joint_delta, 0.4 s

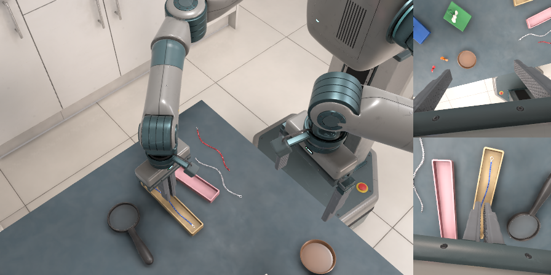R joints 88 -5 -95 48 -88 85 -49, 725 78 52, -1 -1 -100, 98 21 -1, 6. L joints 118 55 -101 107 -71 97 -128, 547 334 276, 0 0 -100, 0 -100 0, 128. Torso joints 646. Camera 938 575 1017, -33 -49 -81, -83 56 0

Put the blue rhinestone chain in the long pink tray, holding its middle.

R492493498488496491519502
